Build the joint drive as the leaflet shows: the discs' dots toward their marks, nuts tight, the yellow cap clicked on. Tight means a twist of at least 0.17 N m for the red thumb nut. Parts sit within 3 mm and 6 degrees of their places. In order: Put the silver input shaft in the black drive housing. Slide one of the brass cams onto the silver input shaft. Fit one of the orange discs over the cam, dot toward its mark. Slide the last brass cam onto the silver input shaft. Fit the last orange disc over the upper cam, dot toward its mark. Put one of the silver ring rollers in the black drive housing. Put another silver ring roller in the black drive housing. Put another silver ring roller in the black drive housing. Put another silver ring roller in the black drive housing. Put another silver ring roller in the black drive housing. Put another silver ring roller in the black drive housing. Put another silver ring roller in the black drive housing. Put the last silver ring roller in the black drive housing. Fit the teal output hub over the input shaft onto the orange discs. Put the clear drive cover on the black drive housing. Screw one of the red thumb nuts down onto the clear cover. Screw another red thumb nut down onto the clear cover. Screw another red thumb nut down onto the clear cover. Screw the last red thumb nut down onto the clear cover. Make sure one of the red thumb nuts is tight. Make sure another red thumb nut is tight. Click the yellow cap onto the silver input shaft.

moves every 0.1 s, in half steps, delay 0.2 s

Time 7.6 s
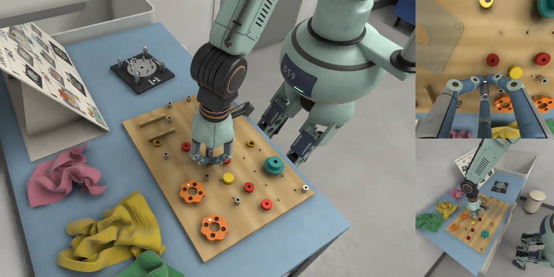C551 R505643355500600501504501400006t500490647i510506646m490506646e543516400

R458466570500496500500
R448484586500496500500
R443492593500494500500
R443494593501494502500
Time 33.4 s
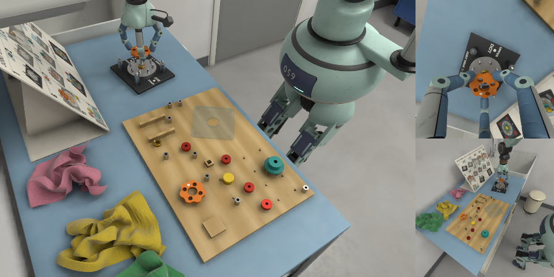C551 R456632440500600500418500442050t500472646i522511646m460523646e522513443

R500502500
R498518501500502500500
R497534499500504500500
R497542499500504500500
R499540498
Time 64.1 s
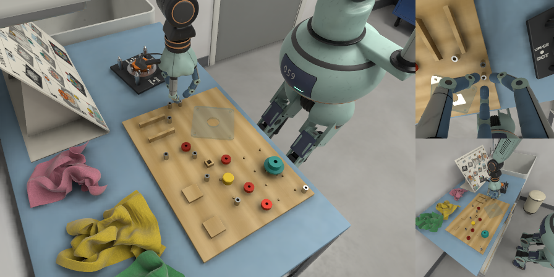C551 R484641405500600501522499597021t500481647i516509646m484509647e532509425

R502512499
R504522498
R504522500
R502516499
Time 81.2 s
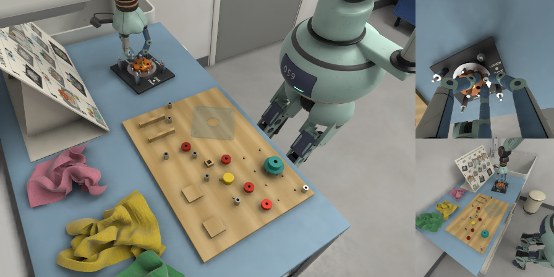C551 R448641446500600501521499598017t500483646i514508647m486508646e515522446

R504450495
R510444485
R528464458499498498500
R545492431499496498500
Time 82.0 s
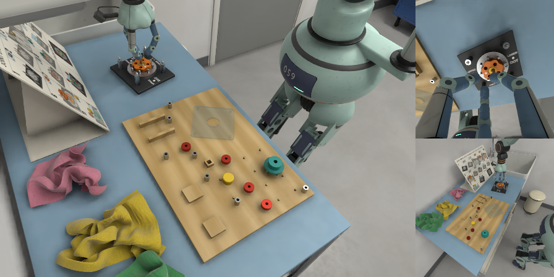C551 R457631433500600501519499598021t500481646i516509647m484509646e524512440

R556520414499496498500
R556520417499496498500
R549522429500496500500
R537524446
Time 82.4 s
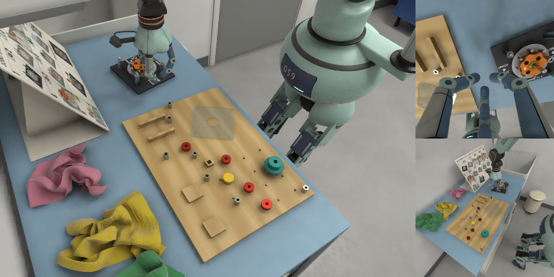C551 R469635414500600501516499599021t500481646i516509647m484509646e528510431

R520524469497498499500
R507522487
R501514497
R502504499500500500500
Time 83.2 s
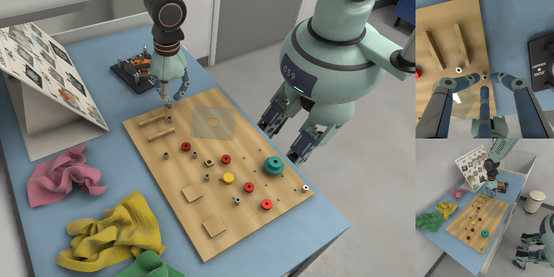C551 R478642402500600501514499599021t500481646i516509647m484509646e530512423

R500522500
R500518500
R500510500
hold
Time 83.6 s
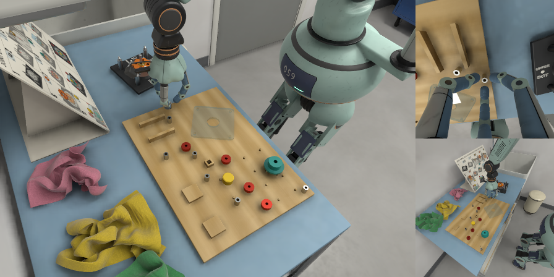C551 R478645402500600501514499599021t500481646i516509647m484509646e528514423

hold
Rt500505500i496497500m504498500
hold
Ri496497500
Rt500505500i495498500m504498500
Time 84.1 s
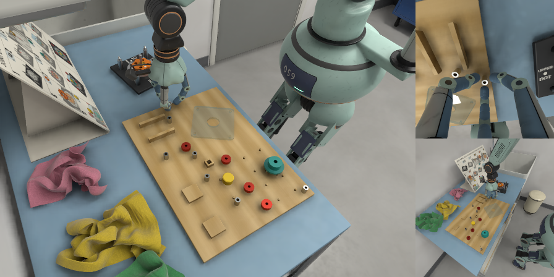C551 R478646402500600501514499599020t500482646i516509647m484509646e527515423

Rt500501499i498499499m502499499
Rt500504498i495497497m505497497
hold
Rm504497498
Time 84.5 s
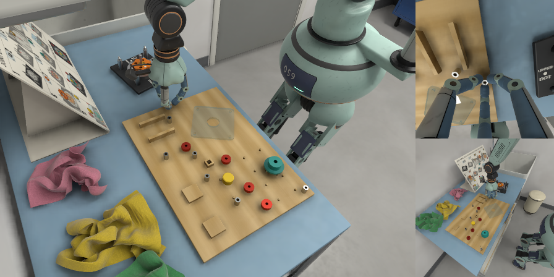C551 R478646402500600501514499599010t500488647i511506647m488507647e527515423

Ri496498499
hold
hold
R500482500
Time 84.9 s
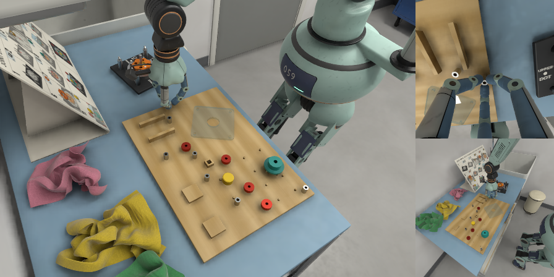C551 R478646402500600501514499599009t500488646i510505646m489506646e527515423

R500464500
R494448510
R481444524500498500500
R460456548500496500500
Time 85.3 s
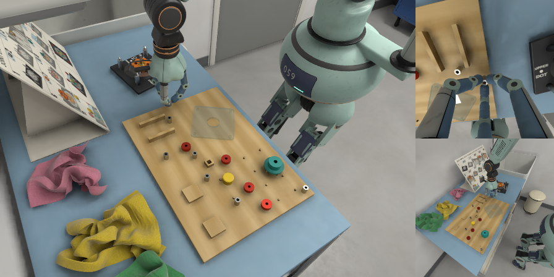C551 R478642402500600501514500599009t500488646i510505646m489506646e529512423

R441472569499496498500
R430482582499494498500
R427486586502494499500
R429484585503494501500
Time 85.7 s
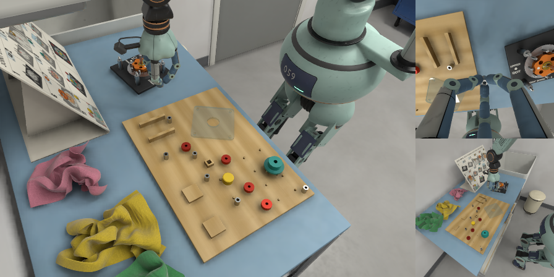C551 R470633411500600500512500599009t500488646i510505646m489506646e530509430

R431486584501494502500
R432490581501494502500
R439502573500496500500
R458524549
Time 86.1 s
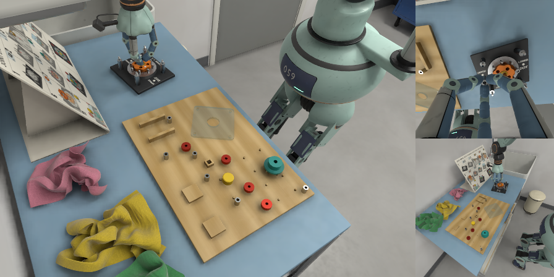C551 R454629430500600500507500600009t500488646i510505646m489506646e523514439

R481544524501498502500
R495542507
R498530501
R500516500
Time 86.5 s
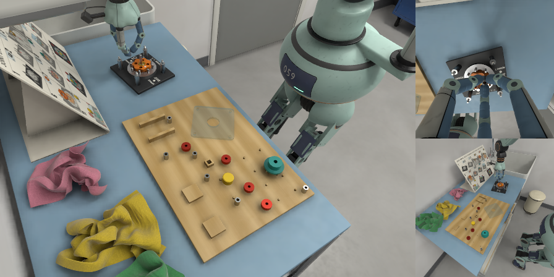C551 R445634441501600500505500600008t500488646i510505646m489506646e516521444

hold
hold
hold
R500502500
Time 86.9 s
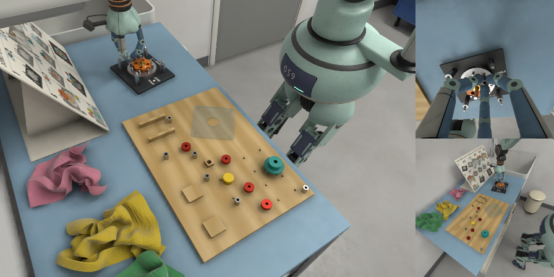C551 R445638441500600500504500600008t500488646i510505646m489506646e515523444

R500506500
R499506498
R499504498
hold
hold
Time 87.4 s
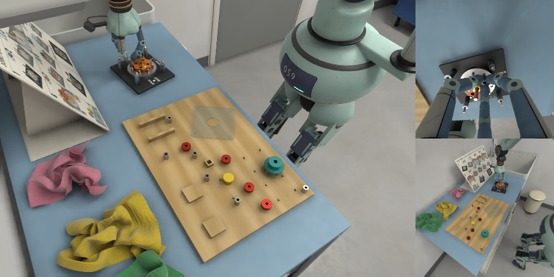C551 R445639441500600500504500600008t500488646i510505646m489506646e514524444

R503502501
hold
hold
R498500501
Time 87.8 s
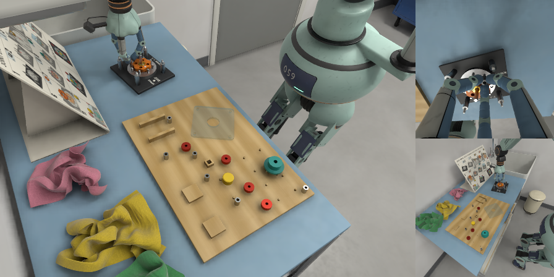C551 R445639441500600500504500600008t500488646i510505646m489506646e514524444

R498502501
R500506500
hold
hold
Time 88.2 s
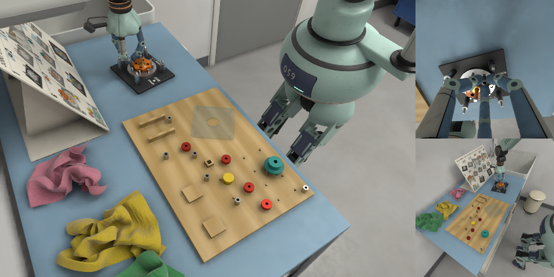C551 R445640441500600500504500600008t500488646i510505646m489506646e514524444

hold
Rt500502500i498499499m502498500
R500502500t500501500i499500500m501500500
Rt500498500i502501500m498501500
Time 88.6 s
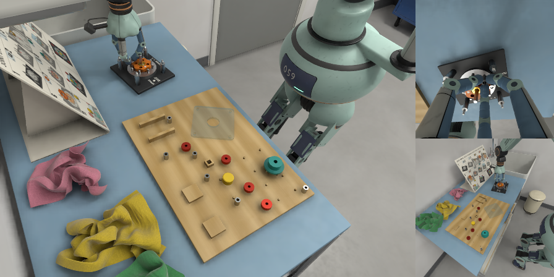C551 R445640441500600500504500600008t500488646i510505646m489506646e514524444

Rt500497499i503501500m498502499
hold
Rt500499500i503502500m499501500
Rt500498501i503502500m498501501
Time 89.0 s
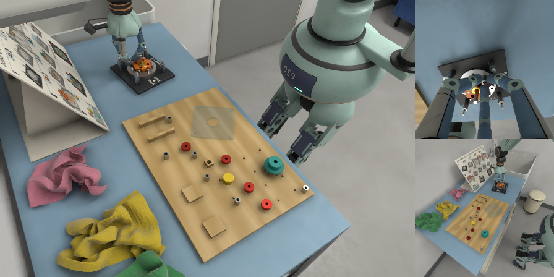C551 R445640441500600500504500600012t500486646i512506647m487507646e514524444

R500490500t500497501i503503500m497501501
R500474500
R503458496t500498500m498501500
R507446487500498500500
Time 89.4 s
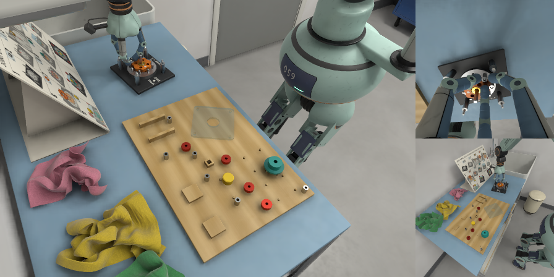C551 R445640441500600500504500600017t500484646i515508646m486508646e514524444

R516456462502492499500t500499500i501500500
R527480431502484499500
R536500409499480498500
R539510403499480498500
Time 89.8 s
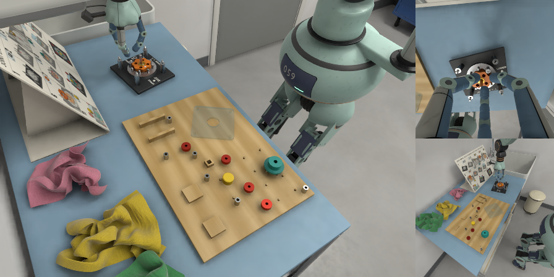C551 R447630438500600501502499600021t500482646i516509646m484509646e519518442

R541514402500480500500
R540512404500480500500
R540512404498480501500
R541514402497480499500
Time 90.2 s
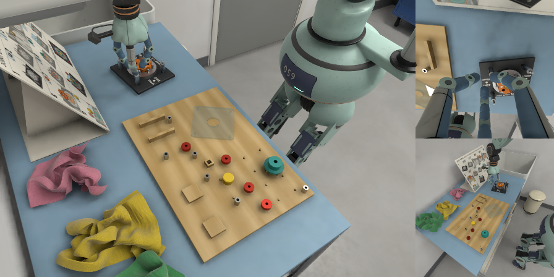C551 R455631417500600501487499599022t500481646i517509646m484509646e522516432

R541514402499480498500
R540514404500480500500
R540512404500480500500
R540512404497480499500
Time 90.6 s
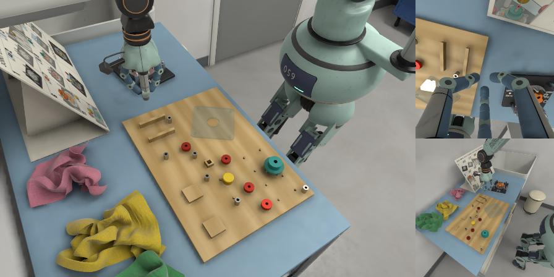C551 R464634396500600501472499596022t500481646i517509646m484509646e526517422

R539512403497480499500
R540514404500480500500
R537514415500482500500
R530514428498484501500
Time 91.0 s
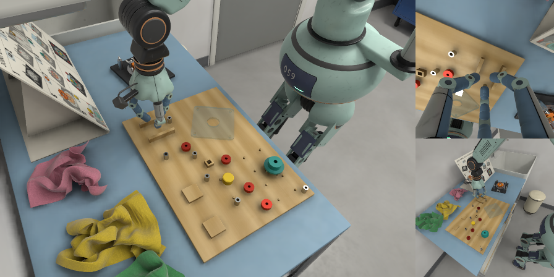C551 R472637375500600501458499591022t500481646i517509646m484509646e529520412

R520514451497490499500
R510516477
R503512489500498500500
R501506497
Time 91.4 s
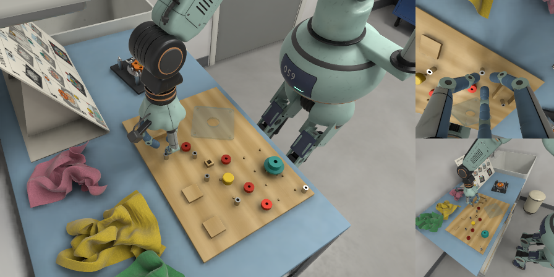C551 R479640360500600501448499585022t500481646i517509646m484509646e532524404

hold
hold
R500502500
R498510501
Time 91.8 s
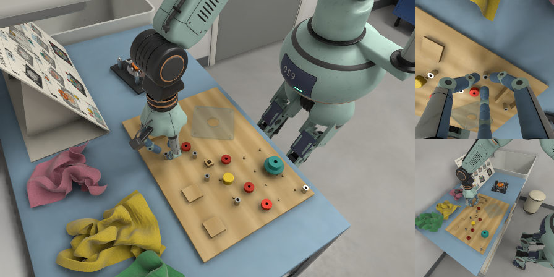C551 R479642358500600501447499585022t500481646i517509646m484509646e531525403

R498520501
R498522501
R497518499
hold
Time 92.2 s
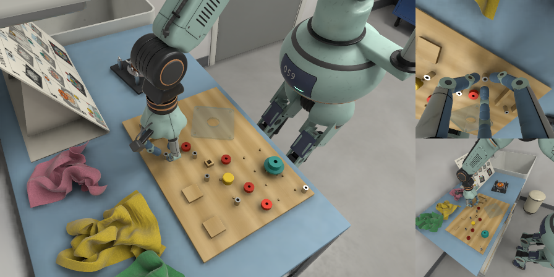C551 R479645359500600501447499585022t500481646i517509646m484509646e531526402

hold
hold
Rt500505500i496498500m504498500
hold
Ri496498500m504498500
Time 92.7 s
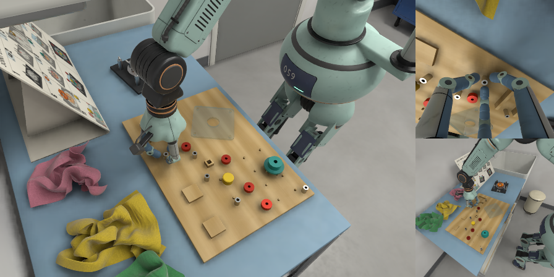C551 R479646358500600501447499585022t500481646i517509646m484509646e530528402

Rt500505500i496498500m504498500
Rt500501499i498499499m501499499
Rt500504499i495497498m505497498
Rt500501499i498499499m502499499
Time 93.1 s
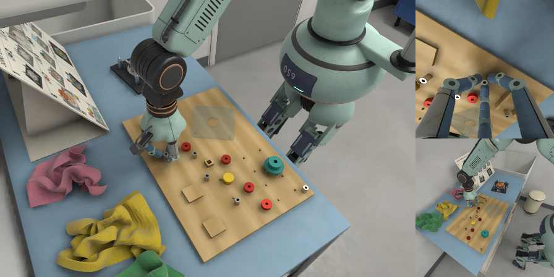C551 R479646358500600501447499585012t500486646i513507647m488507646e530528402

Rt500504499i495497498m505497498
hold
hold
R501486502i496498498m504498498
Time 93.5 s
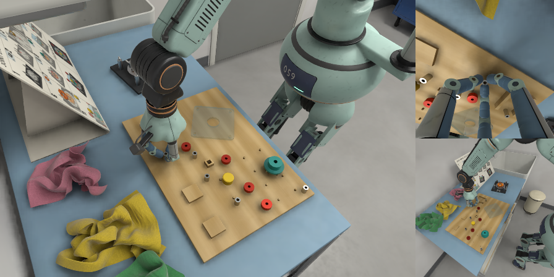C551 R479646358500600501447499585009t500488646i511506646m489506646e530528402

R499470507
R493460533
R483462563
R477472585
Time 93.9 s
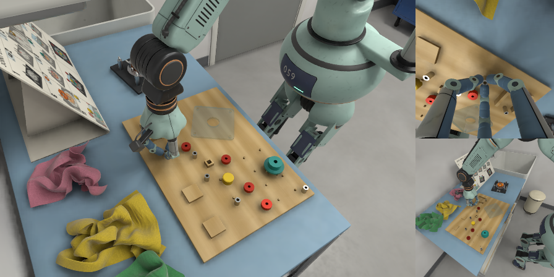C551 R479643359500600501447499585008t500488646i511506646m489506646e531526403

R473482595
R474486602
R474486602
R474486602
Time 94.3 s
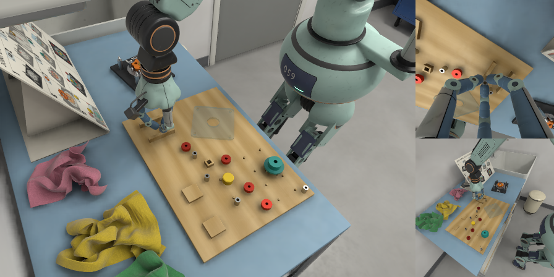C551 R474637376500600500447500585008t500488646i511506646m489506646e530518412

R473488600
R472486598
R473486600
R473486600
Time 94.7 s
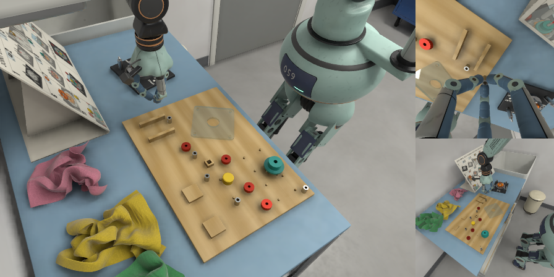C551 R469634398500600500447500585008t500488646i511506646m489506646e529513423

R474488602502498499500
R475490599
R477496589
R483518566
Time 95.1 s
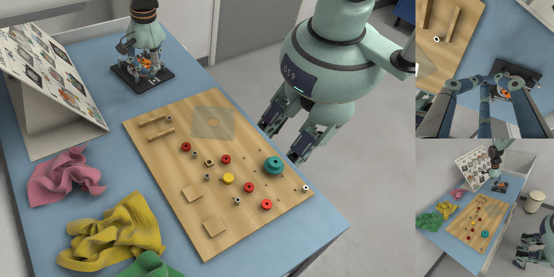C551 R463631420500600500446500584008t500488646i511506646m489506646e527511434

R490538537
R496538514
R497526504
R500512500
